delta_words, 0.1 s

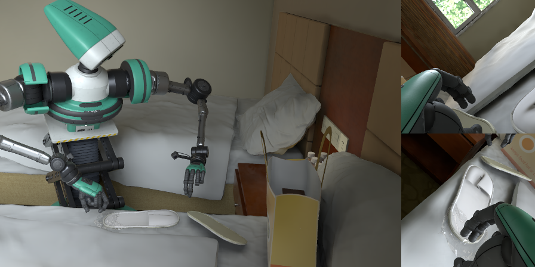R -347 768 1279, 3 100 1, 99 -3 12, 31, tips 15 24 124, 24 70 126, 6 70 125, -10 40 66, -21 39 59. L -5 725 1353, -5 77 -63, 11 63 77, 31, tips 15 -24 124, 23 -70 125, 6 -70 125, -10 -41 66, -22 -39 59. Camera 819, 2 34 94, 100 -5 0

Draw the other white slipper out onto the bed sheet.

R right 0 open 1t500500500i500500500m500500500r500500500l500500500 L left 2 down 2 near 3 tipaway 1 cw 9t500500500i500500500m500499500l500500500
